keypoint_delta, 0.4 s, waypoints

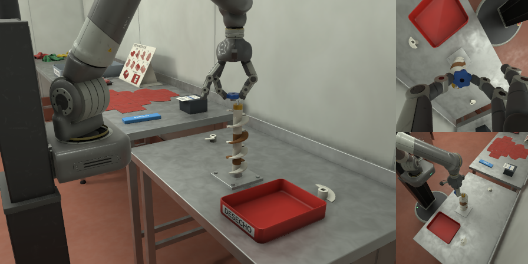R 112 276 1173, 0 100 0, -99 0 14, 34, tips 0 -30 175, 30 94 176, 0 28 178, -30 94 176. Camera 610, 0 33 94, 100 1 0

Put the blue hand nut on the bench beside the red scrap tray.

R473628440485501506513500494t500527490i500500500m500458481r500500500
